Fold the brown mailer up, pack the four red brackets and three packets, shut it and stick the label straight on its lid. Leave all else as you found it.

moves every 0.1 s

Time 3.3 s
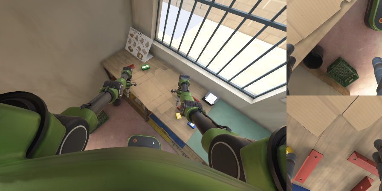C563 R582721358500600500512500599126t500425646i512574647m488574647e567635296 L460722381500600500488500401126t500575645i512426647m488426647e453623323

R499499498t500501500i500499500m500499500 L500498497t500499500i500501500m500501500
R491506502503496500500t500509500i500491500m500491500 Lt500491500i500509500m500509500
R478517507508489501500t500512500i500488500m500488500 Lt500488500i500512500m500512500
R464521508511483502500t500511500i500489500m500489500 Lt500489500i500511500m500511500
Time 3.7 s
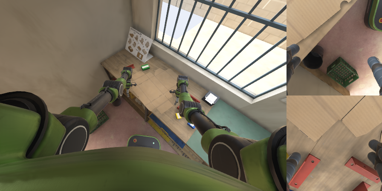C563 R578725360499600505505495600112t500435646i512563647m488563647e565635296 L460722381500600500488500401112t500565646i512436647m488436647e453622323

R455518506513479502500t500510499i500490499m500490499 Lt500489500i500511500m500511500
R450510502512477502500t500511500i500489500m500489500 Lt500489500i500511500m500511500
R447503497511477502500t500511500i500489500m500489500 Lt500489500i500511500m500511500
R447494492509477502500t500512500i500488500m500488500 Lt500489500i500511500m500511500
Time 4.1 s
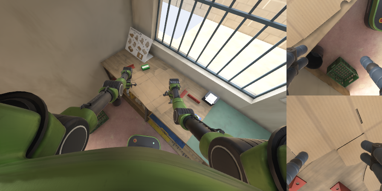C563 R564728362495599516482483597090t500446646i512552647m488552647e558642288 L461722381500600500488500401090t500554646i512447647m488447647e454622323

R449486488506479502500t500511500i500489500m500489500 Lt500489500i500511500m500511500
R460484489504484502500t500511500i500489500m500489500 Lt500489500i500511500m500511500
R477489492t500511500i500488500m500488500 Lt500489500i500511500m500511500
R491495496501496501500t500512500i500488500m500488500 Lt500489500i500512500m500512500
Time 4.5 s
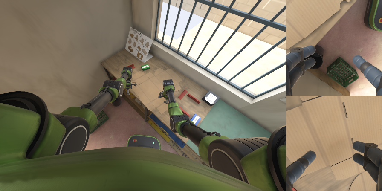C563 R549724359489597520463477590059t500461646i512537647m488537647e553647279 L461721381500600500488500401060t500539646i512462647m488462647e454622324

Rt500511500i500489500m500489500 Lt500488500i500512500m500512500
Rt500508499i500494499m500494499 Lt500488500i500512500m500512500
Rt500503500i500497500m500497500 Lt500488500i500512500m500512500
Rt500508498i500494499m500494499 Lt500492498i500507499m500507499
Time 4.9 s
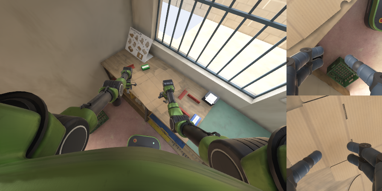C563 R548724358488597520463477590043t500470645i512529646m488529646e552647278 L461722381500600500488500401035t500527646i512474647m488474647e453622323

Rt500515496i500488498m500488498 L499498497t500496500i500504500m500504500
Rt500504499i500497499m500497499 Lt500493498i500505499m500505499
R501499498t500494502i500503501m500503501 Lt500500501i500501500m500501500
Lt500496499i500504499m500504499
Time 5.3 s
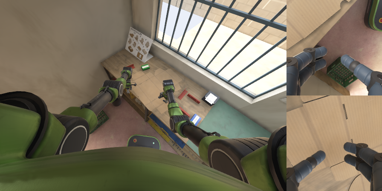C563 R549724358488597520463477590034t500474645i512525646m488525646e552647278 L461722381500600500488500401024t500520645i512480646m488480646e454622324

Lt500502501i500500501m500500501
Rt500498500
Li500499500m500499500
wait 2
R500500499 L500499497e500500501
R500505499e500505503 L500504497e500505501
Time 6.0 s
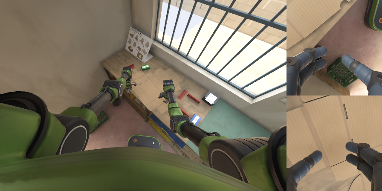C563 R549724358488597520463477590040t500471645i512527647m488527647e552648278 L460721381500600500488500401025t500522646i512480646m488480646e453622323

R500513499e500513503 L500512497e500513501
R500520499e500520503 L500519498e500519502
R500521499e500521503 L500520498e500520502
R500515499e500515503 L500514499e500514502
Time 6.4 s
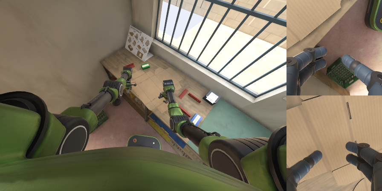C563 R549724358488597520463477590040t500471645i512527647m488527647e552647278 L461722381500600500488500401025t500522646i512480646m488480646e453623323

hold
hold
hold
hold
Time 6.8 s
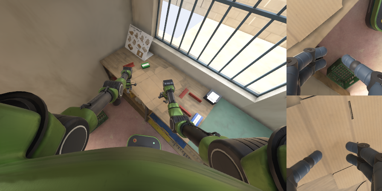C563 R549724358488597520463477590040t500471645i512527647m488527647e552648278 L461721381500600500488500401025t500522646i512480646m488480646e453623323

B501502498
B503507490
B507515479
B510524468
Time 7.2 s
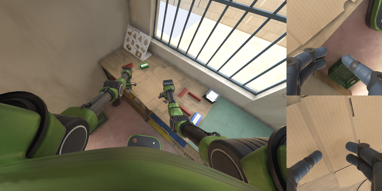C562 R548724359488597520463477590040t500471645i512527647m488527647e551647279 L460721381500600500488500401025t500522646i512480646m488480646e452622324

B514531459
B518538450
B521544442
B523548434
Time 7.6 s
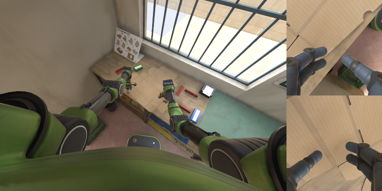C562 R549724359488597520463477590040t500471645i512527647m488527647e552647279 L460721381500600500488500401025t500522646i512480646m488480646e453622324

B526552428
B528555425
B528557422
B528557421
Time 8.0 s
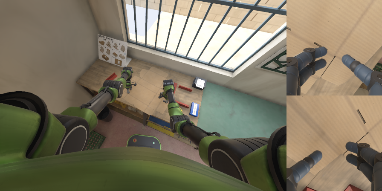C562 R549724359488597520463477590040t500471645i512527647m488527647e551647279 L461721381500600500488500401025t500522646i512480646m488480646e453622327

B529557421
B528555424
B526553427
B524549432
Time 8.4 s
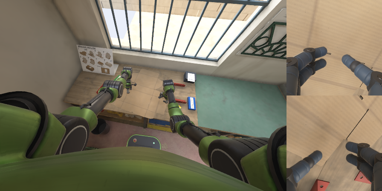C563 R549724358488597520463477590040t500471645i512527647m488527647e552647278 L461721381500600500488500401025t500522646i512480646m488480646e454622326

B522545439
B519539447
B515533456
B511526465
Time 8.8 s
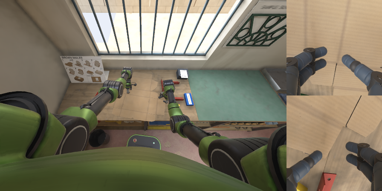C563 R549724358488597520463477590040t500471645i512527647m488527647e553648277 L461722381500600500488500401025t500522646i512480646m488480646e454623324

B508518475
B505510486
hold
hold
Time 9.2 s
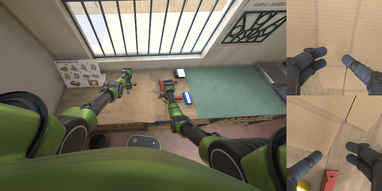C563 R549724358488597520463477590040t500471645i512527647m488527647e553648277 L461722380500600500488500401025t500522646i512480646m488480646e454623322

hold
hold
hold
hold
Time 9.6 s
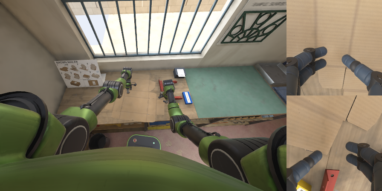C563 R549724358488597520463477590040t500471645i512527647m488527647e552648278 L460721381500600500488500401025t500522646i512480646m488480646e453623323

R487501514503493501500 L483502501503509498500
R476503527507486502500 L466505504505517495500
R466501536508479502500 L453507505508523494500
R464497536508478501500 L450507505509525493500
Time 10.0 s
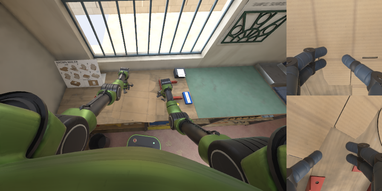C563 R542725366484596524452471583040t500471645i512527647m488527647e550645283 L452723383505600504473506404025t500522646i512480646m488480646e448627320

R473495525506484501500 L450506503510526494500
R486496512 L451504501510526495500
L453501499511526495500
L455499497511525495500
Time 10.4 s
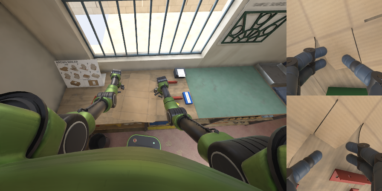C563 R536724372480594526441467574040t500471645i512527647m488527647e548642288 L436725384515598513446519418025t500522646i512480646m488480646e442636310

R501499499500500500500 L459498496512525496500
L465497496512524496500
L477498496509517498500
L488498498
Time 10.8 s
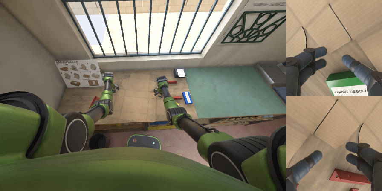C563 R536724373480594526441467574040t500471645i512527647m488527647e548642288 L423724383525595520428532439025t500522646i512480646m488480646e436642301

hold
hold
hold
hold
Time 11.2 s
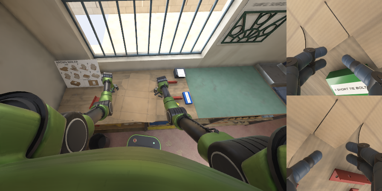C563 R536724373480595526441467574040t500471645i512527647m488527647e547641288 L422724383525594521426533441025t500522646i512480646m488480646e436643300

L501499498
R501501498 L501501498
R500509497 L503509497
R500518496 L504518497
R500524495 L506524496
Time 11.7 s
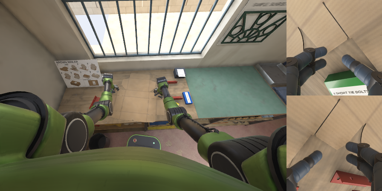C563 R536726372480595526441467574040t500471645i512527647m488527647e547641289 L423727383525595521426533441025t500522646i512480646m488480646e436642300

R500524495 L506524496
R500517496 L504517496
hold
hold
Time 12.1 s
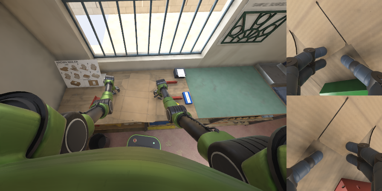C562 R536732372480595526441467574038t500472645i512527647m488527647e547640291 L423733383525595521426533441023t500520645i512480646m488480646e436641303

hold
Lt500504501
Rt500496502
R498503498 L503503497t500506502
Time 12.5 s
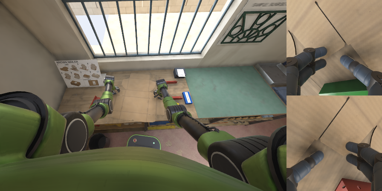C562 R536732372480595525441468574037t500473644i512527647m488527647e547639292 L423733383525595521426532441022t500519644i512480646m488480646e436641303

R497502495t500495502 L504502494
R494502492t500495502 L506502490t500506503
R492501487t500494502 L507502486t500507502
R493501487500498501500 L507502480500498499500t500507503
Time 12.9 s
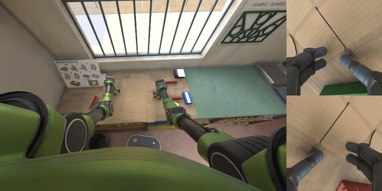C563 R534732369480595526441468574038t500473645i512527647m488527647e547641289 L425733380525595521426532441022t500519645i512480646m488480646e437643300

R498501490500495501500t500493502 L506501472500495499500t500508502
R502501495500493501500 L505501466500493499500t500508503
R504501498500492501500t500493501 L505501463499492499500t500508502
R505501499500492500500 L505502464499491499500t500508502
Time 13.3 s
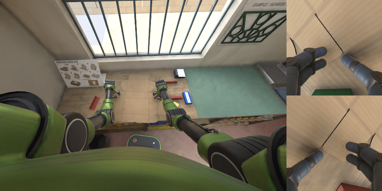C562 R534732369477594524435467569039t500472646i512527647m488527647e547642287 L426732371523594523431533436024t500521646i512480646m488480646e439649289

R505501499500492500500t500493501 L505502468499492499500t500508502
R505501499500493500500t500493501 L504502473500493500500
R504501499500495500500 L504502479500495500500
R503501499501497500500 L503502485
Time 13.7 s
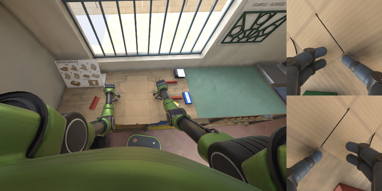C562 R535732369476595522431467564040t500471646i512527647m488527647e547642288 L427732363522594525436533431025t500522646i512480646m488480646e440652279

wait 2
Rt500494500
Rt500495500
hold
R501499498 L502500497
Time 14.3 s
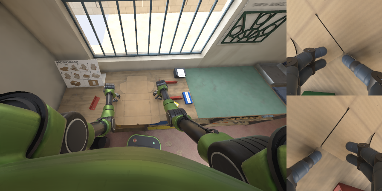C562 R535732369476594522430467563041t500470645i512527647m488527647e547643287 L427732362521594525436533430025t500522646i512480646m488480646e440653277

R498489495501502500500 L506489497500503498500
R493478489503506500500 L513477497501507496500
R482480472507512501500t500500501 L529476493503515493500t500503500
R472489454510516502500t500504500 L546483487504522489500t500496498
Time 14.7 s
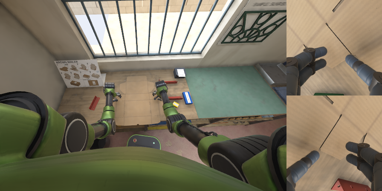C563 R533727365477594527434465566045t500466646i512527647m488527647e547647278 L431727360527593524433536435031t500528647i512480646m488480646e441654273

R466498439511519503500t500505500 L559491481505527487500t500494498
R465499434511519503500t500504499 L566494479506530486500
R466499433510518503500 L568495478506530486500
R467498434509516504500 L568495479506530486500
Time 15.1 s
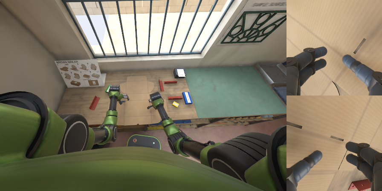C562 R521726345483589543450454574040t500471645i512528647m488527647e549655254 L453724355548586517422550463026t500523645i512480646m488480646e444655266

R468497434508516504500 L564494479506530486500t500499500
R469496433507515505500 L557494481507528487500
R470496432507515505500 L538495487505520490500
R471497432506515506500 L519497492
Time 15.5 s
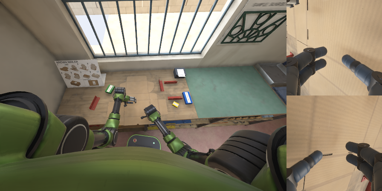C562 R510725323488583554467445577040t500471645i512527647m488527647e557656234 L473723348563578505423563492025t500522645i512480646m488480646e445656262

R471500432505515506500 L506498497
R471505433504515506500
R470516437504516506500
R472525444504515507500
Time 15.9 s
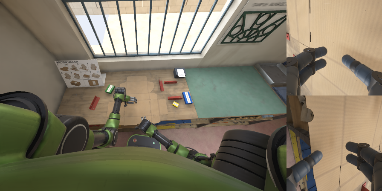C562 R499727299495579562487438578040t500471645i512527647m488527647e567655229 L475722348565576503424565495025t500522645i512480646m488480646e445656262

R480522461503511505500
R490513479
hold
hold
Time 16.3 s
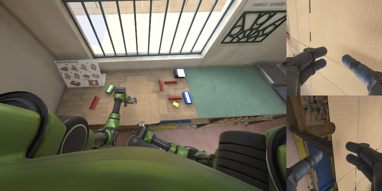C562 R495732291497577564495436577040t500471645i512527647m488527647e570655231 L475722348565576503424565495025t500522645i512480646m488480646e445656262

hold
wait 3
L500499498
hold
hold
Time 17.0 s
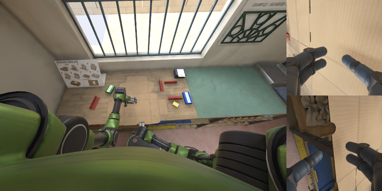C562 R495732291497577563495437577040t500471645i512527647m488527647e570655231 L474722348565576503424565495025t500522645i512480646m488480646e445656261

hold
R498507505 L500508499
R496514511 L499516498
R496517516 L499523498
R496514518 L498524498
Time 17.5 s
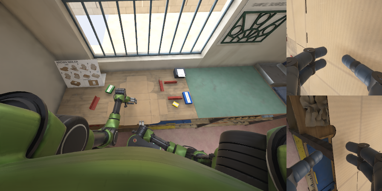C562 R494735294497577563495437577040t500471645i512527647m488527647e566655232 L474725347565576503424565495025t500522645i512480646m488480646e445656262

R497508518 L499521498
R498502518 L499518498
R499499517 L500515498
R499498516 L501514498
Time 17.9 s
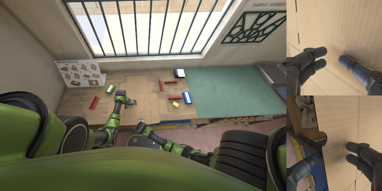C562 R493737301497577563495437577040t500471645i512527647m488527647e562656234 L474732348565576503424565495018t500514643i512480646m488480646e446656264

R499499512 L502512498t500509503
Lt500513505
Lt500517506
R501499501 Lt500520507
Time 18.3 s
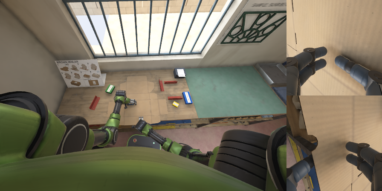C562 R493737304497577563495437577040t500471645i512527647m488527647e561656235 L473734348564577504424564495013t500510640i512480646m488480646e446656264

Lt500523508
Lt500525508
Lt500527508
Lt500529508
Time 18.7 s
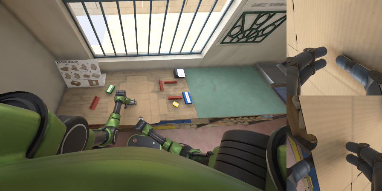C562 R493737305497577564495436577040t500471645i512527647m488527647e561656235 L473733348564577504424564495015t500511642i512480646m488480646e446656265

R501501502 Lt500531508
Lt500533507
Lt500534507
Lt500535506
Lt500536506
Lt500537505
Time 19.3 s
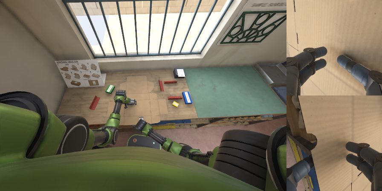C562 R493737305497577564495436577040t500471645i512527647m488527647e560656236 L473733348564577504424564495017t500514643i512480646m488480646e445656265

Lt500538505
R500497502 Lt500539505
R500491502 Lt500539504
R501484502 Lt500540504
R501478502
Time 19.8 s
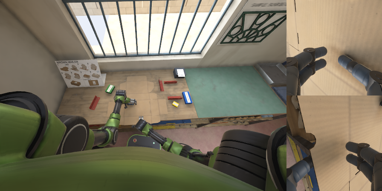C562 R493735305497577564495436577040t500471645i512527647m488527647e561656235 L473732349564577504424564495018t500515643i512480646m488480646e445656265

R500473505
R499469512
R498468521t500503500
R497469529t500504500
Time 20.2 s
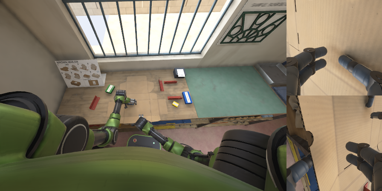C562 R493725308497577564495436577044t500467646i512527647m488527647e561656235 L473732349564577504424564495019t500516643i512480646m488480646e445656265

R497475536t500506500
R497481542t500508499
R496490545t500510499
R497498544t500510498
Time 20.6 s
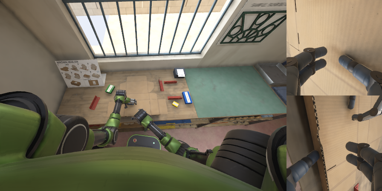C562 R492718320496578563495437577043t500467646i512528647m488527647e555657239 L473732349564577504424564495019t500516643i512480646m488480646e445656265

R497505540t500509498
R497509534t500509498
R498509525
R499507515
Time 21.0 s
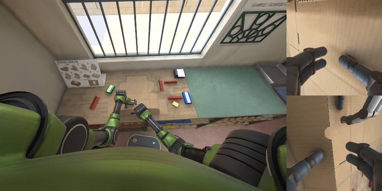C562 R492720330497578563495437577037t500473645i512528647m488527647e549656245 L473732349564576504424564495019t500516643i512480646m488480646e445656265

hold
Rt500502500
hold
Rt500501501
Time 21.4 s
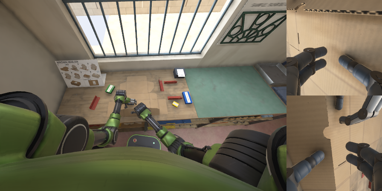C562 R492720331497578563495437577036t500474645i512527647m488527647e549656246 L473732349564576504424564495019t500516643i512480646m488480646e445656265

Rt500500501 L500501502500500500500
hold
Rt500499500
L499507500t500531502
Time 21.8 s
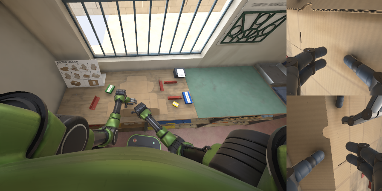C562 R492720331497578563495437577036t500474645i512527647m488527647e549656246 L473730349564577504423564496028t500525645i512480646m488480646e445656264

Rt500498501 Lt500529502
Rt500497501 L500501501500500500500t500528502
hold
Rt500496501 L499502501t500526502
Rt500496501 Lt500521502
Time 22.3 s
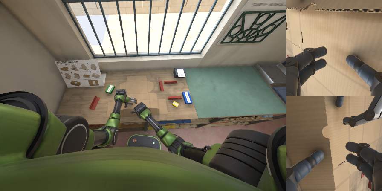C562 R492720331497577563495437577037t500473645i512527647m488527647e549656245 L474729349564577504423564495033t500529647i512480646m488480646e445656264

Rt500495501 Lt500519502
Rt500500501i500497500m500497500 Lt500523500i500495500m500495500
R500500494t500504501i500495500m500495500 Lt500531498i500487500m500487500
R501496486i500495500m500495500
R502495480500500500500t500505500i500495500m500495500 Lt500530497i500492500m500492500
